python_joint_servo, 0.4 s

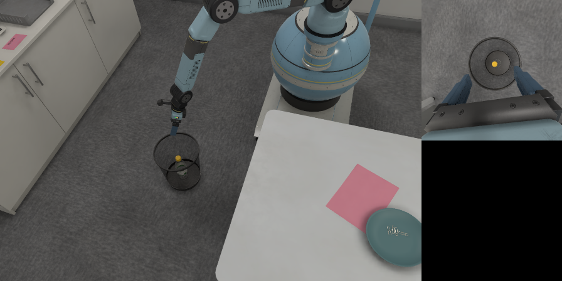R joints 52 75 2 80 -18 4 -147, 658 -615 487, 22 -27 -94, -91 -40 -10, 94. Camera 1524 8 1797, -52 -25 -82, -33 94 -8
arm.servo_j([0.911, 1.317, 0.030, 1.401, -0.320, 0.071, -2.564])
arm.gripper.move(0.094)

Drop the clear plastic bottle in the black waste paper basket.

finish()
